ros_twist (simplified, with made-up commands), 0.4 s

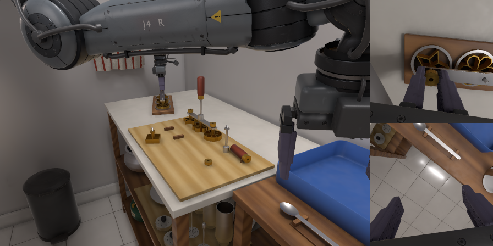R 530 -376 237, 9 13 -99, 96 -28 5, 94. L 225 714 79, 1 0 -100, 0 -100 0, 23. Base. Camera 347 -641 417, 0 92 -38, 100 -1 -3

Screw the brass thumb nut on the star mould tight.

right_twist: {linear: {x: 0.000, y: 0.000, z: 0.000}, angular: {x: 0.00, y: 0.00, z: 0.00}}
right_gripper: {position: 0.094}
left_twist: {linear: {x: 0.000, y: 0.000, z: 0.000}, angular: {x: 0.00, y: 0.00, z: 0.04}}
left_gripper: {position: 0.038}
cmd_vel: {linear: {x: 0.000, y: 0.000}, angular: {z: 0.000}}
